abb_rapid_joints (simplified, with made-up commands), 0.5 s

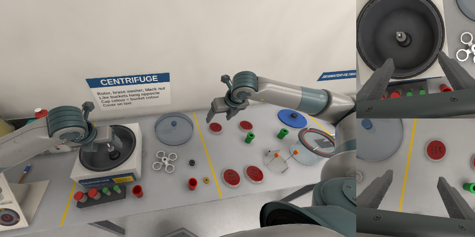R joints 58 66 -60 132 -118 91 67, 526 -357 248, 34 -5 -94, -13 -99 0, 91. L joints 64 39 -68 131 57 -102 -106, 535 148 237, 34 -5 -94, -14 -99 0, 90. Torso joints 871. Base. Head -18 46. Camera 132 -27 747, 66 -21 -72, -31 -95 0
T_ROB_R: MoveAbsJ [58.2,66.5,-59.7,132.0,-117.7,91.1,67.4], v10, fine, tool0;
T_ROB_R: g_MoveTo 91.0;
T_ROB_L: MoveAbsJ [64.0,38.8,-68.4,131.4,57.2,-101.6,-106.1], v10, fine, tool0;
T_ROB_L: g_MoveTo 90.0;
Set_torso [870.8];
Set_base [0.0,0.0,0.0];
Set_head [-18.1,46.0];

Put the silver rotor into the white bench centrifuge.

T_ROB_R: MoveAbsJ [47.5,80.8,-60.2,125.5,-122.3,76.8,71.5], v300, fine, tool0;
T_ROB_L: MoveAbsJ [61.4,23.0,-79.0,123.8,46.3,-100.2,-100.9], v300, fine, tool0;
